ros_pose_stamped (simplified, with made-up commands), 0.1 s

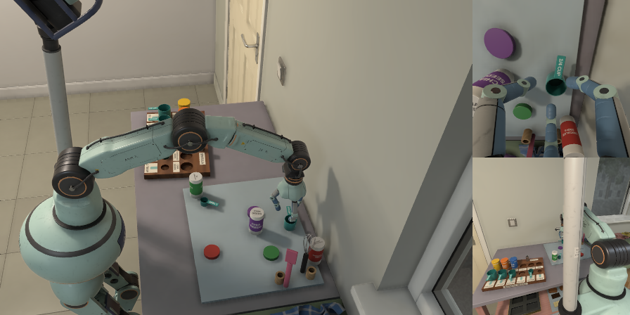R 659 -64 89, 0 0 -100, 86 -50 0, 53, tips 0 -35 147, 30 17 147, -30 17 147. Base. Camera 223 -1117 1344, 17 72 -67, 98 -19 4
pose: {position: {x: 0.6588, y: -0.0645, z: 0.0888}, orientation: {x: -0.867, y: -0.499, z: 0.000, w: 0.000}}
gripper: {position: 0.0531}
thumb: {thumb_x: 0.0000, thumb_y: -0.0346, thumb_z: 0.1467}
index: {index_x: 0.0300, index_y: 0.0171, index_z: 0.1467}
middle: {middle_x: -0.0299, middle_y: 0.0172, middle_z: 0.1468}
base: {forward: 0.0000, left: 0.0000, turn_left: 0.000}

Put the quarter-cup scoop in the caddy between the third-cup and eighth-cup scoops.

pose: {position: {x: 0.6647, y: -0.0759, z: 0.0833}, orientation: {x: -0.866, y: -0.500, z: -0.001, w: -0.003}}
gripper: {position: 0.0534}
thumb: {thumb_x: 0.0000, thumb_y: -0.0349, thumb_z: 0.1468}
index: {index_x: 0.0297, index_y: 0.0172, index_z: 0.1471}
middle: {middle_x: -0.0295, middle_y: 0.0172, middle_z: 0.1471}
base: {forward: 0.0002, left: -0.0002, turn_left: 0.000}
